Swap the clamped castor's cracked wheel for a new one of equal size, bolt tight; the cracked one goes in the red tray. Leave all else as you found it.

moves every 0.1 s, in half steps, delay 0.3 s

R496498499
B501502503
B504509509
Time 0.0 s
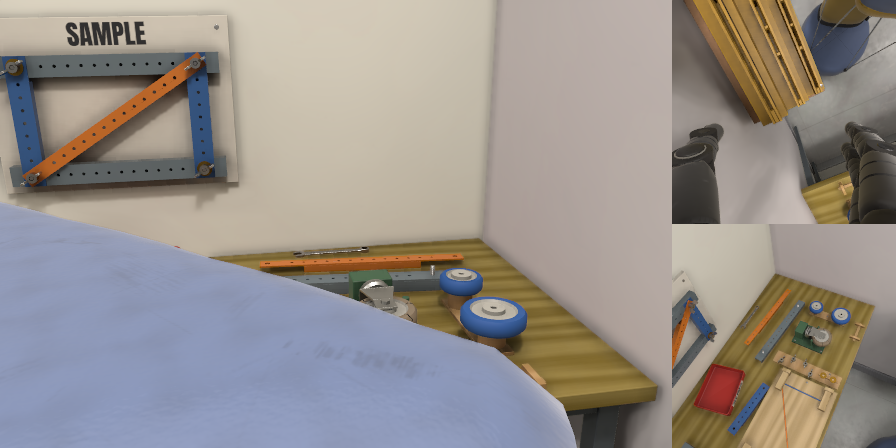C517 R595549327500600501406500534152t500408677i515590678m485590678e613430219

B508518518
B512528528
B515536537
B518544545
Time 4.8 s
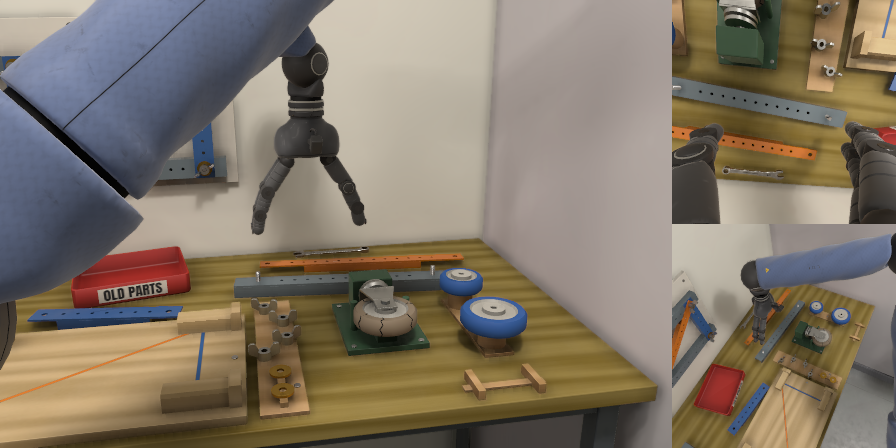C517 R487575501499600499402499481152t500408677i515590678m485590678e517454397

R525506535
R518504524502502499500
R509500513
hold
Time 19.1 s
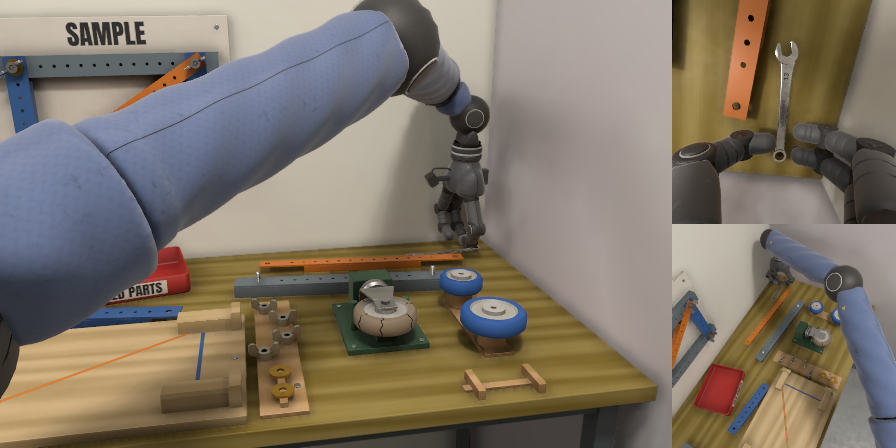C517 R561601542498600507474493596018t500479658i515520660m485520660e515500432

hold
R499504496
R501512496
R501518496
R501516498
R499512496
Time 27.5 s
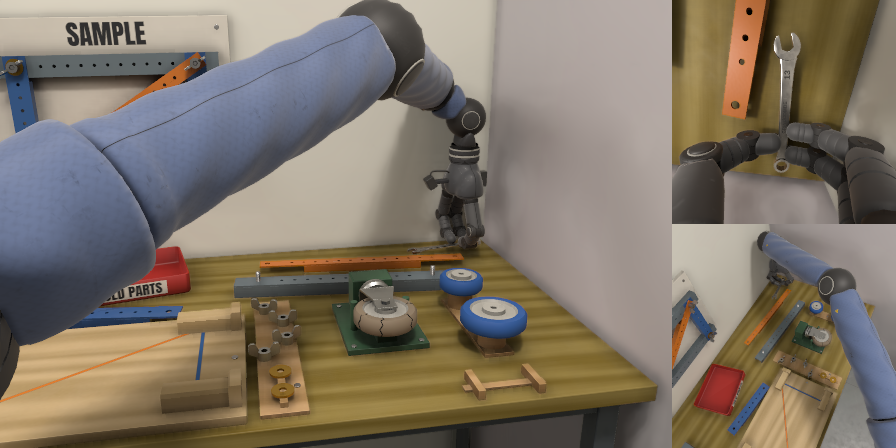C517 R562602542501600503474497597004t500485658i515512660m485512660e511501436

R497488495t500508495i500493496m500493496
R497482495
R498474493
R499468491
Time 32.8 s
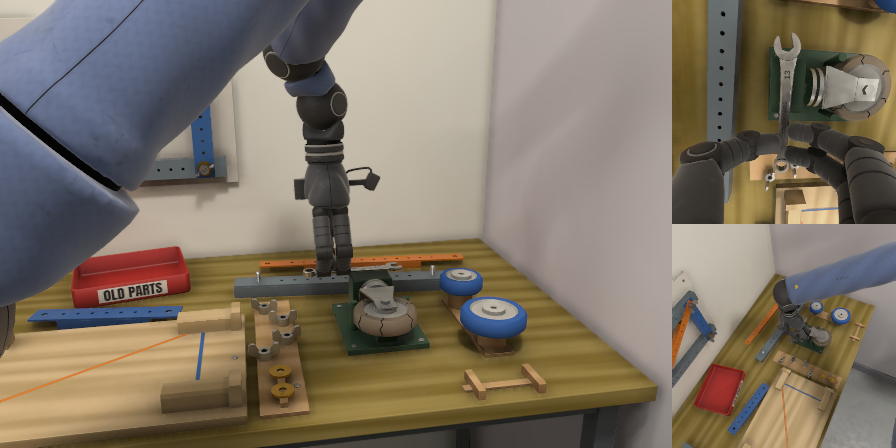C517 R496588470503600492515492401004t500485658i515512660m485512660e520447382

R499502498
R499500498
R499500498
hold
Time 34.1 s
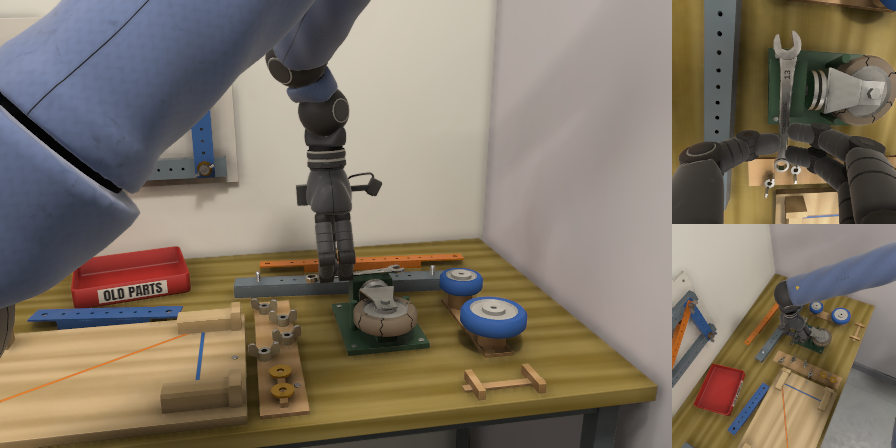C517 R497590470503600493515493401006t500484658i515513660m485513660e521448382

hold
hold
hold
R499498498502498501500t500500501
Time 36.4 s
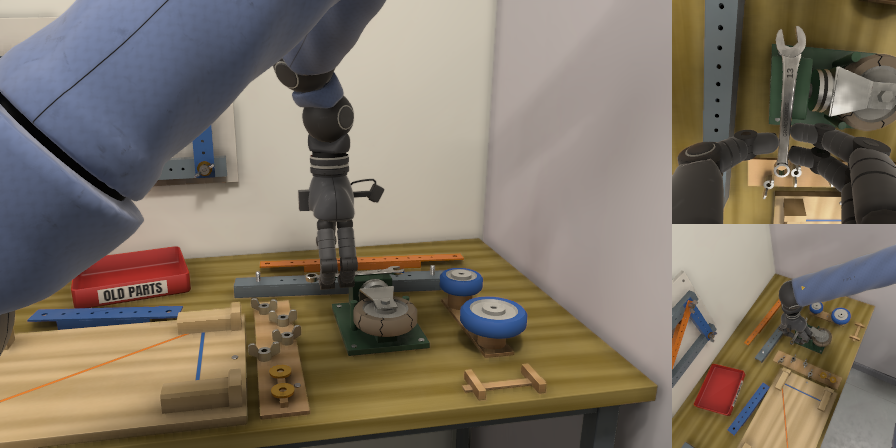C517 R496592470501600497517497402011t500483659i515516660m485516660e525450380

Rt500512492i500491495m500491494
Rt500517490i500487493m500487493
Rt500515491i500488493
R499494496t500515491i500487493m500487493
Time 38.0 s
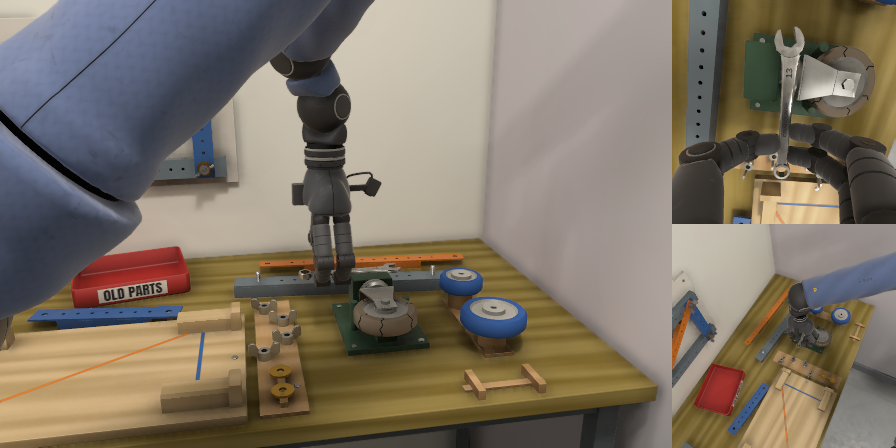C517 R494587458499600496524497403006t500485657i515513659m485513659e527447370

R484498430497486503500e510498459
R488498444497490503500e525518466
R490498457498494501500e533530475
R490500470498494501500e530532484
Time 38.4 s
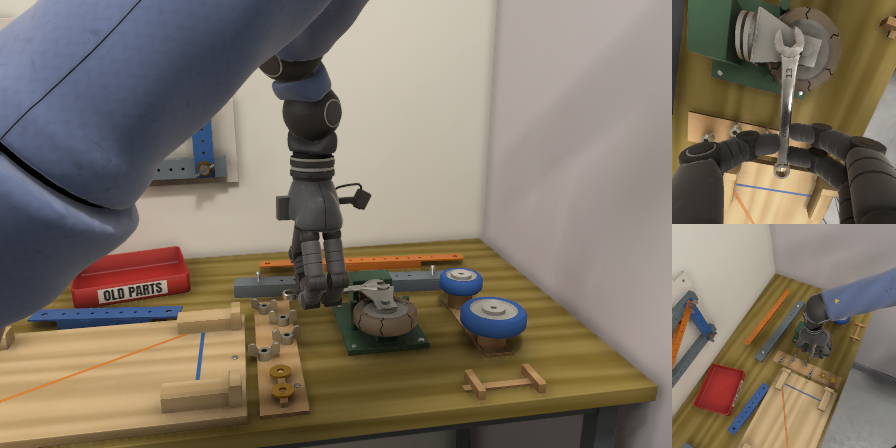C517 R490587440497600496536497407006t500485657i515513659m485513659e530445356

R494502479e518520495
R496504486498498499500
R497506491
R497506495
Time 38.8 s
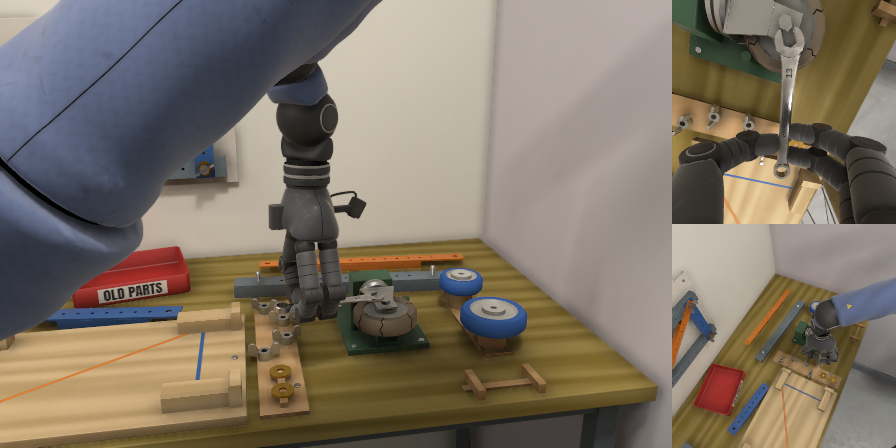C517 R488587432496600494541496409006t500485657i515513659m485513659e536449349

R499502498
hold
hold
Rt500515492i500486491m500487493
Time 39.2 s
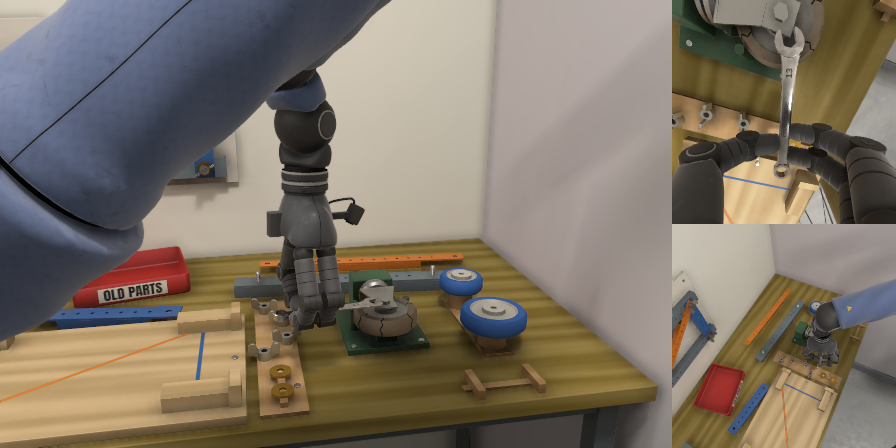C517 R488589431496600494541496409006t500485657i515513659m485513659e537450349

hold
hold
R501500502495500494500
R504502507492500491500
R503504509494498492500
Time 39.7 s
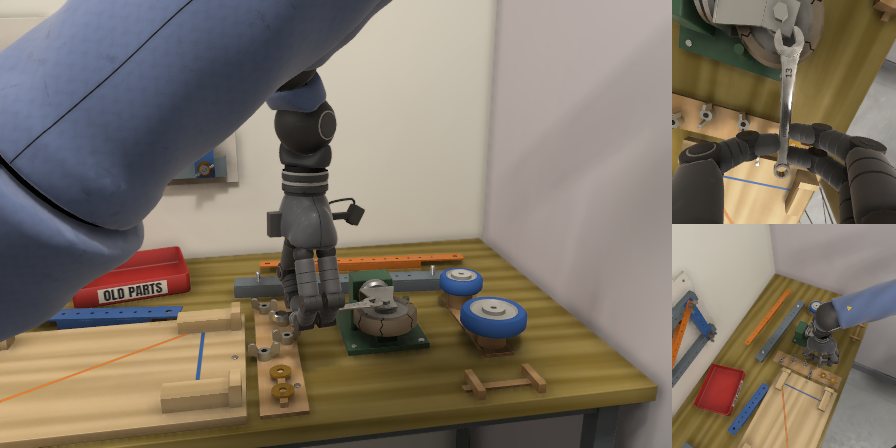C517 R488589431496600494541496409006t500485658i515513659m485513659e537451349

R505504506
R506504500
R504504499
R504502501
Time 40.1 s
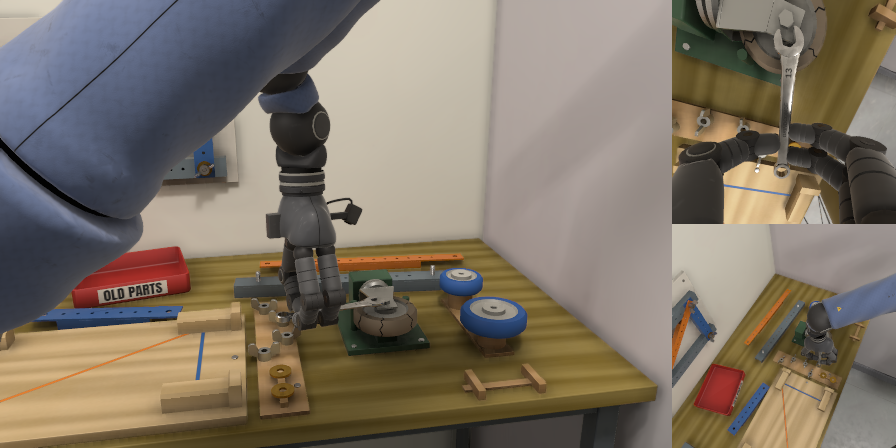C517 R489591432501599489541490410006t500485658i515513659m485513659e534449356

R503500503
R507496504
R508496507
R508496507
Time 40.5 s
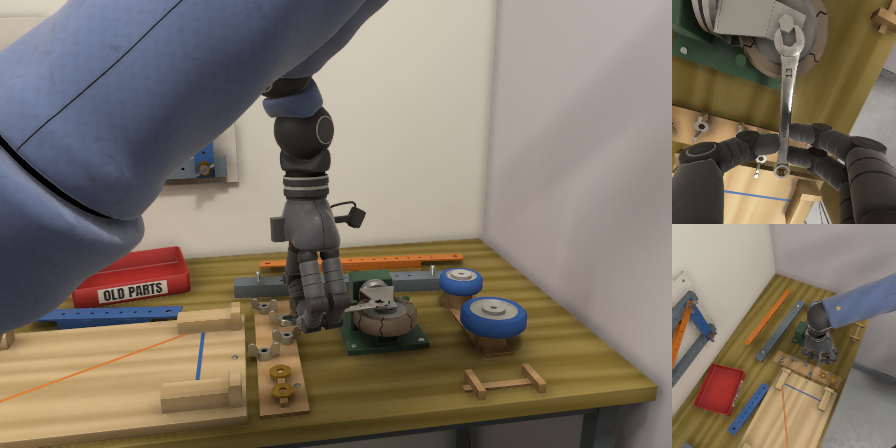C517 R490592433501599490541490409006t500485658i515513659m485513659e534450357

R507498504
R504496501
hold
hold
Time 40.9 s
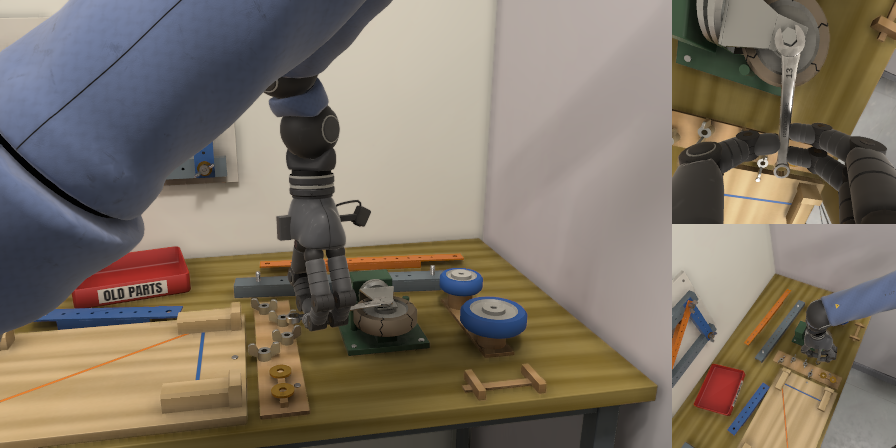C517 R492592435501599490541490409006t500485658i515513659m485513659e534450358

hold
R507498490500488500500
R512498481500476500500
R516496476500470500500
R518496474500468500500
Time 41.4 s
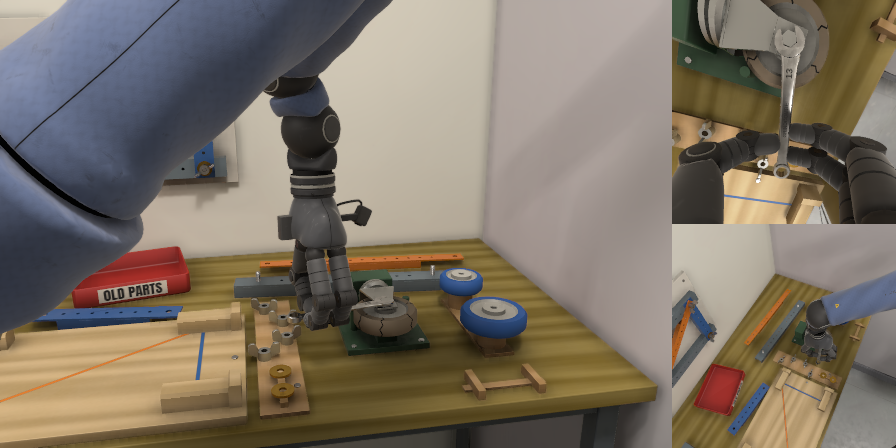C517 R492592435501599490541490410006t500485658i515513659m485513659e534450358

R521496473500468500500
R522496475500468500500
R522496477500468500500
R524496478500468500500
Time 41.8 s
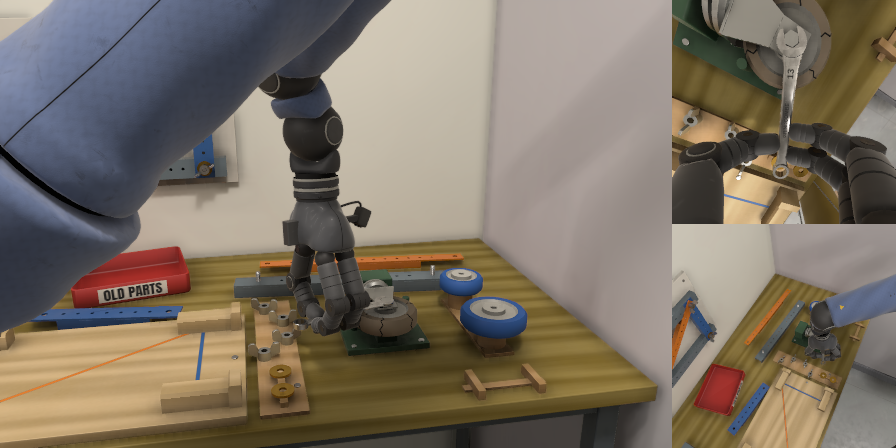C517 R495592431503599490559490420006t500485658i515513659m485512659e534448354

R524496482500470500500e515512477
R524496482498470499500e530530476
R526498485498468499500
R525498487500468500500
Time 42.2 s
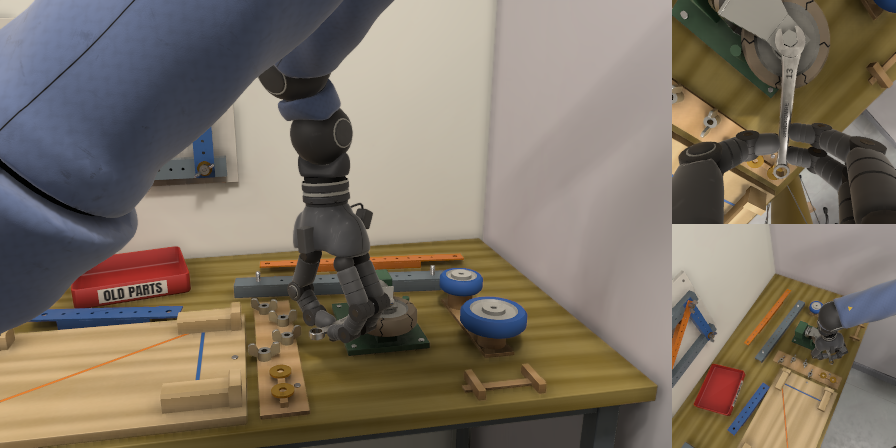C517 R499592426506599492576490435006t500485658i515513659m485512659e533446348

R524494489500470500500
R524496491500472500500
R514496494500482500500
R505496497
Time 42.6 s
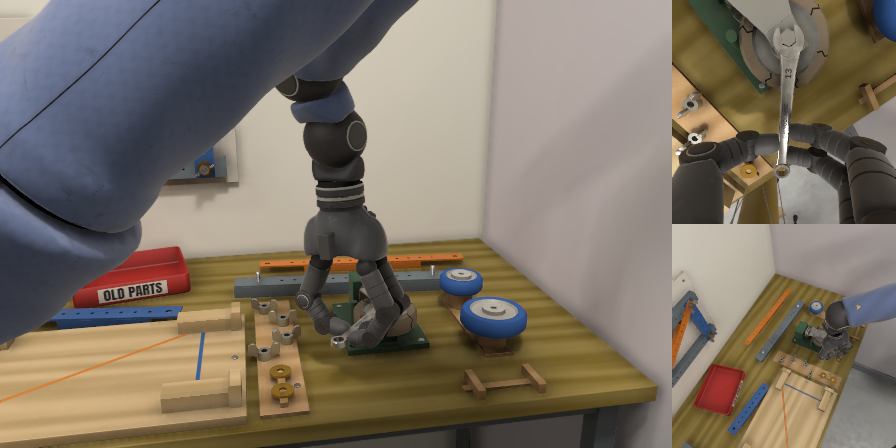C517 R505592422507599493588490454006t500485658i515513659m485513660e537449342

hold
hold
R496496501501504498500
R491496501501508498500
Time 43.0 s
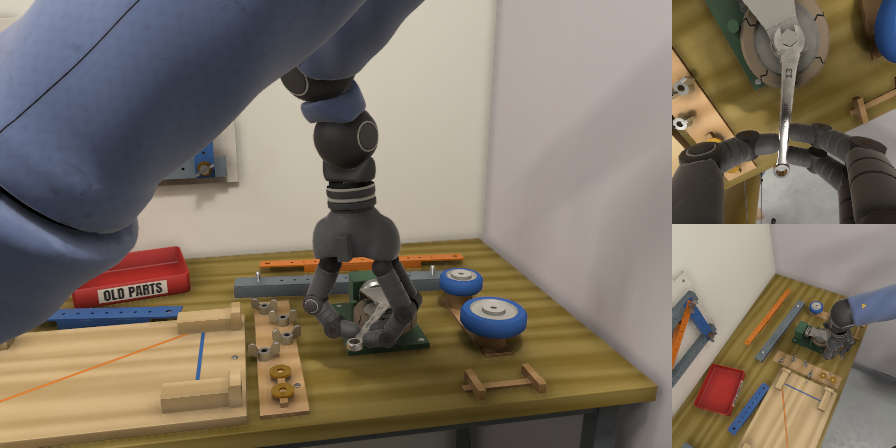C517 R508592421508599494594490466006t500485658i515513659m485513659e536448339

R492496500500506500500
R495498496
R497496491
R496496484
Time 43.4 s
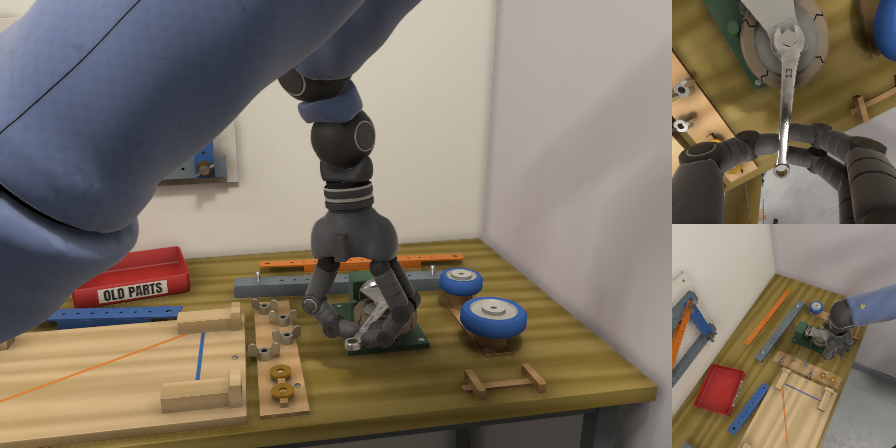C517 R507592421509599494593490464006t500485658i515513659m485513659e536448340

R496496480
R496496480
R497492482e510510486
R496486484e518518482
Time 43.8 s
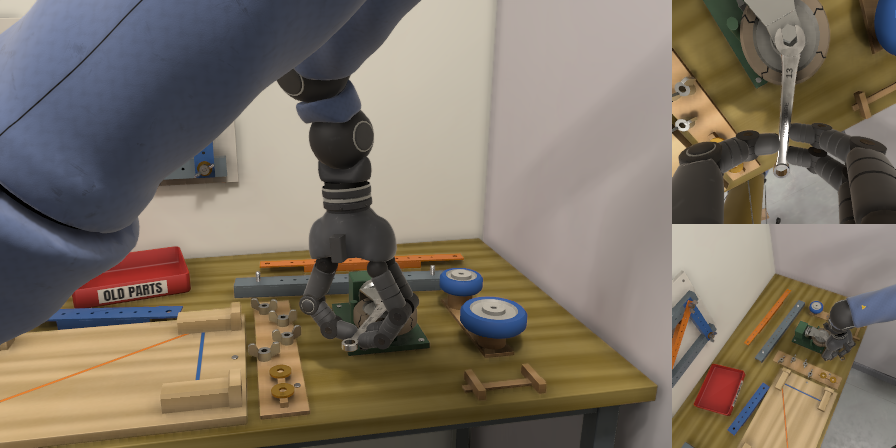C517 R507592420508599493592490463006t500485658i515513659m485513659e536448339

R497482491500502500500e519522485
R498478499500504500500e515520492
R496482513500508500500e510516509
R494490527500514500500e508514530
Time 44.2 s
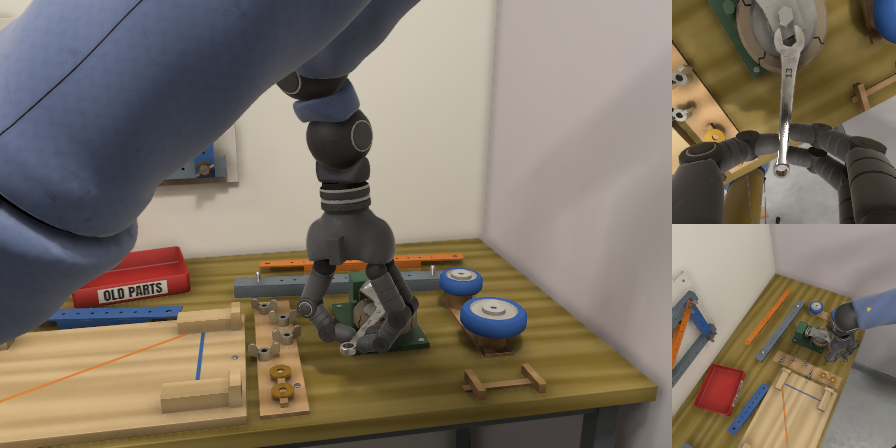C517 R506591416508599493592490463006t500485658i515513659m485513659e538449335

R490496545501524498500e506514550
R488498559501532498500e492500567
R485498575502540499500e487500578
R482496585502546499500e494512582
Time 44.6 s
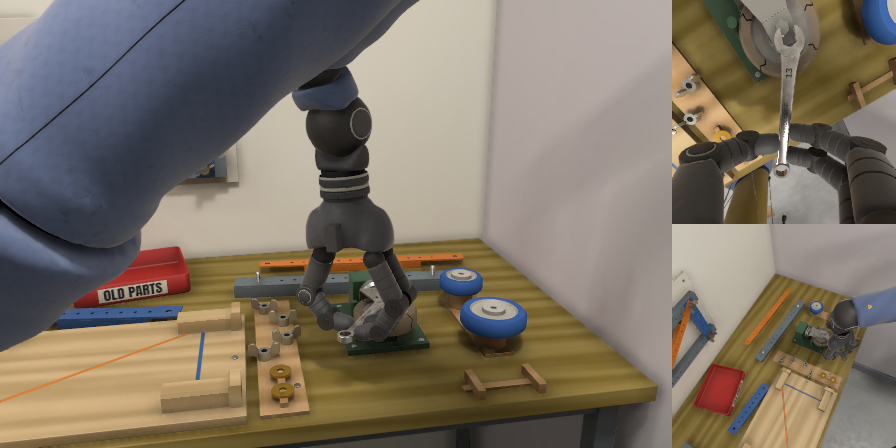C517 R506588419507599493590490457006t500485658i515513659m485513659e540452336

R481496588502550499500e499524584
R485496590503550497500e498524583
R483496589503548497500e494524580
R483496589503548497500e491524579
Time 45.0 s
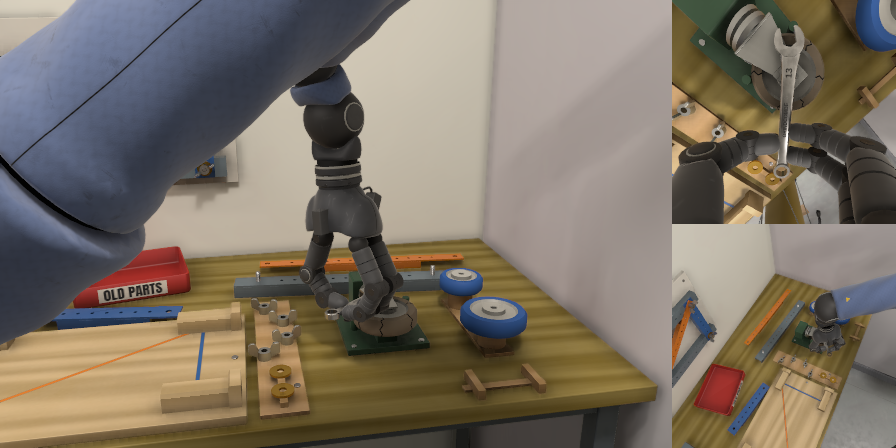C517 R503588435506599491574490433006t500485658i515513659m485513659e538453352

R484496581503544497500t500514493m500486492e489522570
R485496569502538499500e488518559
R489496555502532499500e490514547
R491496543502524499500
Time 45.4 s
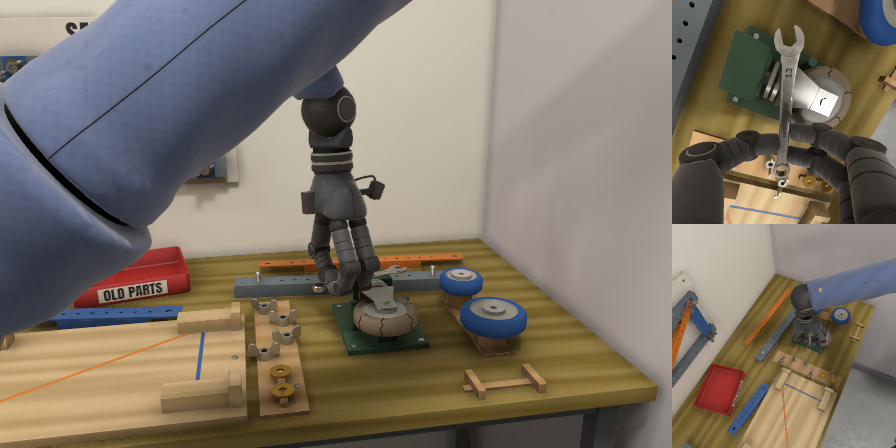C517 R499588454504599490544489411006t500485658i515513659m485513659e535457370

R493504529502516499500
R495510517502510499500
R498512506
R498510499
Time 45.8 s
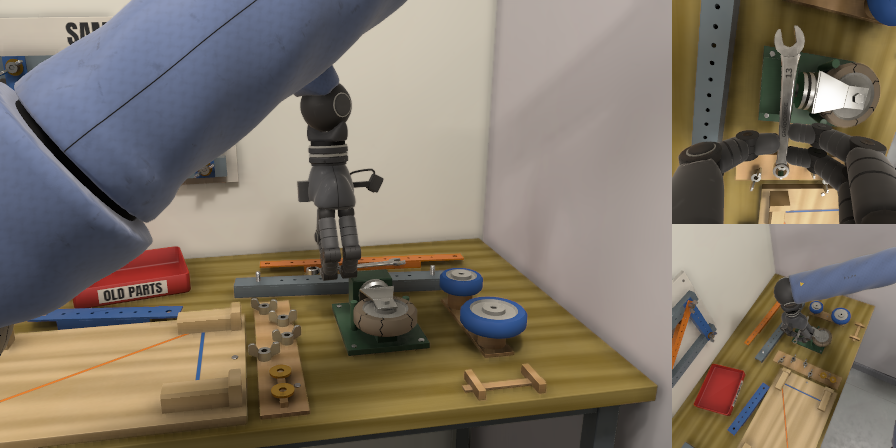C517 R497588467503599489521489403006t500484658i515513659m485512659e532459381

R499510498502500501500
R499506498
R499504498
hold
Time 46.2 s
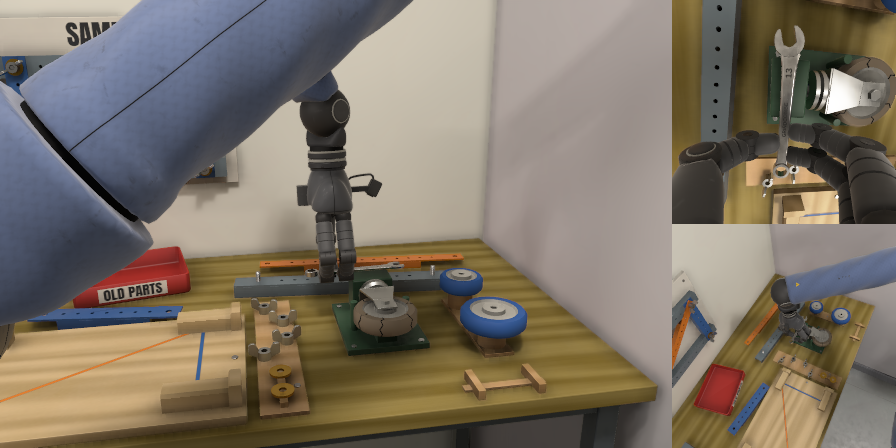C517 R496591470503599490517490402006t500484658i515513659m485512659e532461384

R499498498
R499498498
hold
hold
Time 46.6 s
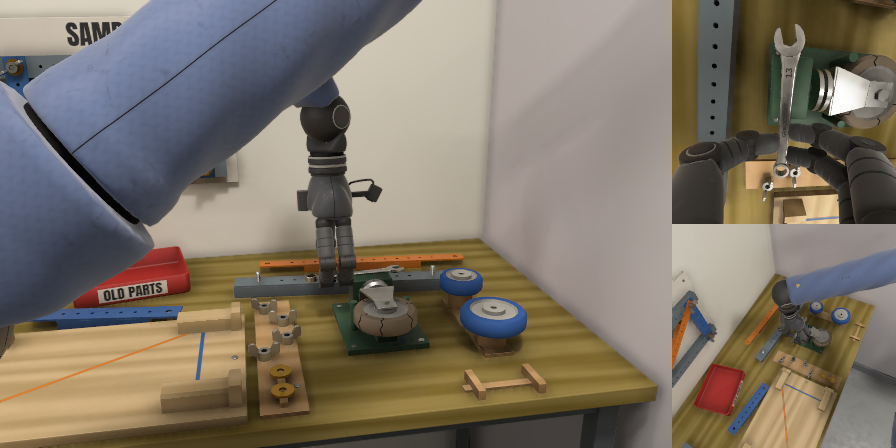C517 R496592470502600490517490402006t500484658i515513659m485512659e532462384

Rt500512494i500490495m500490495
Rt500504498i500496498m500496498
Rt500499500i500501500m500501500
Rt500498500i500502500m500502500
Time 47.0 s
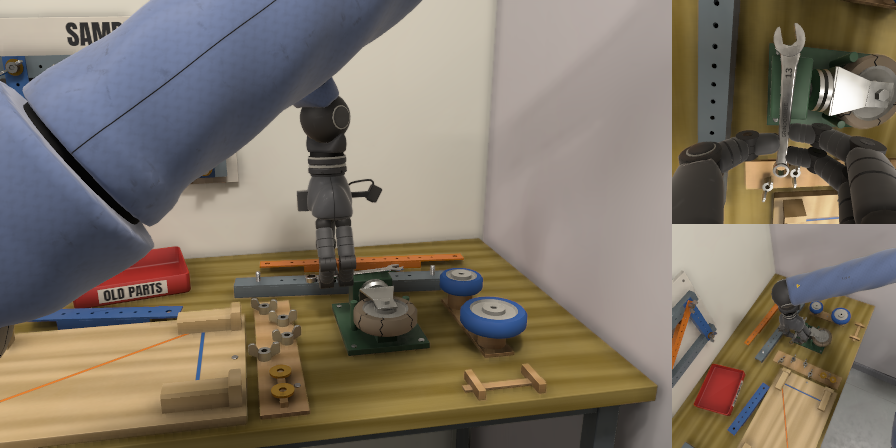C517 R496593470502600491517490402006t500484658i515513658m485512659e533462384

Rt500497500i500503500m500503500
Rt500496500i500504500m500504500
Rt500495500i500505500m500506499
Rt500497500i500504501m500505500
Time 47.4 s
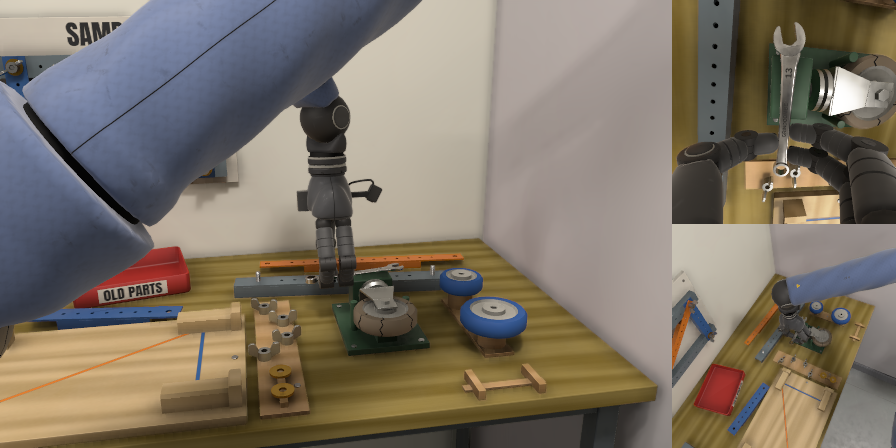C517 R496593470502600491517490402009t500482659i515515659m485514660e533462384

Rt500499500m500503500
hold
hold
hold
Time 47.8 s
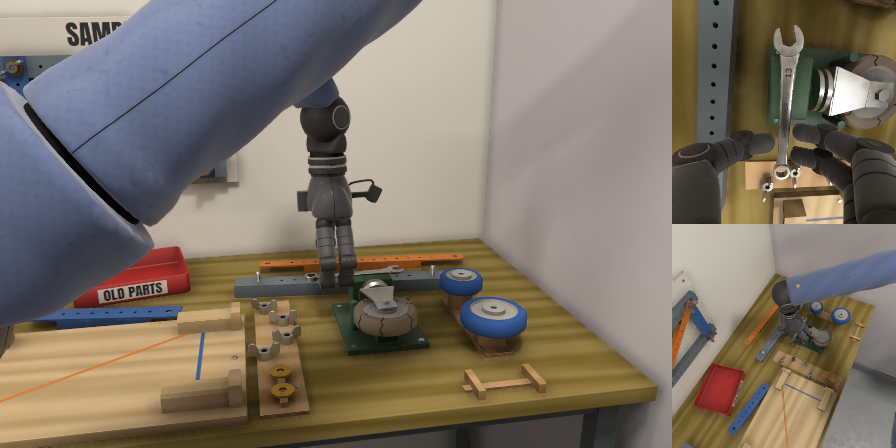C517 R496593470502600490517490402019t500478659i515519659m485520660e533462384

R499486498
R499476498
R499468498
R499466498500504500500
R502470494500516500500
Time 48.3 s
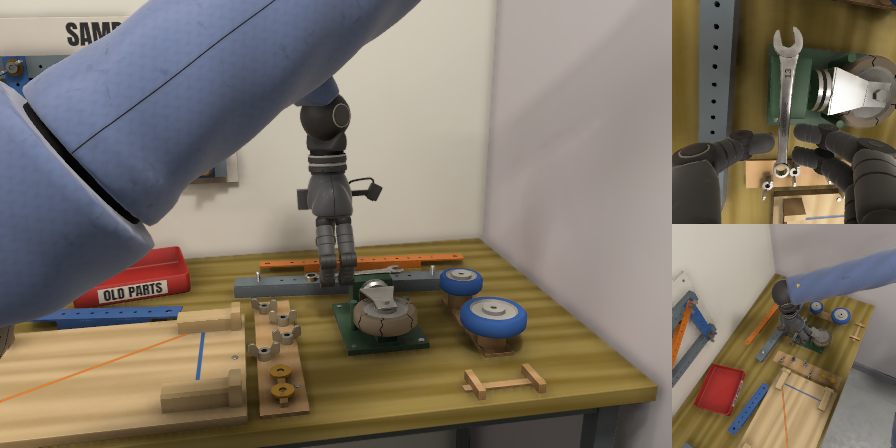C517 R496591470502600491517490402020t500478659i515520660m485520660e532461384

R505476491500532500500
R509484486502550501500
R512490483502566499500
R517494480502582499500
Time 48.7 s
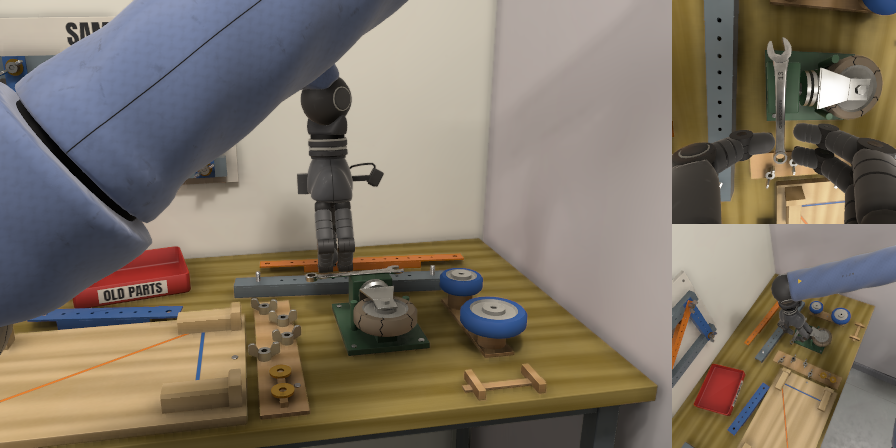C517 R497585470502600490509490401020t500478659i515520660m485520660e532459381

R517498478502592499500
R516500476501598498500
R516498476501600498500
R518498476501600496500
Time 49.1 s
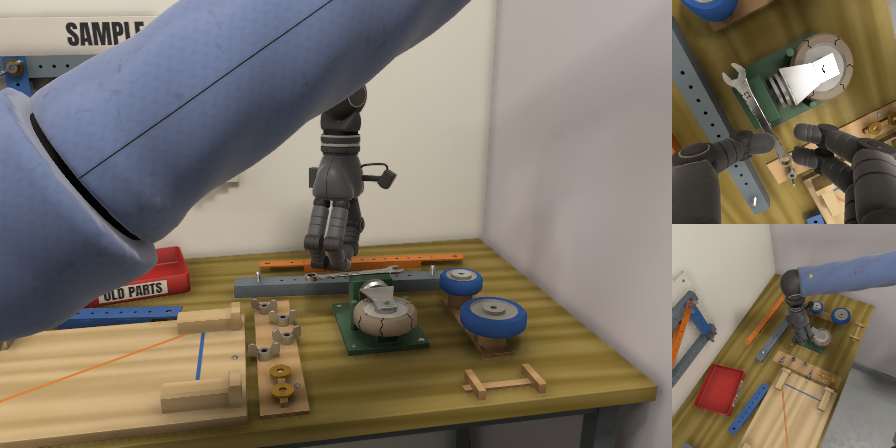C517 R500584466497600493457492410020t500478659i515520660m485520660e540465374

R518498474501598496500
R516498476501594498500e517514464
R515498477499590498500e502484467
R515498477499592496500e502492471
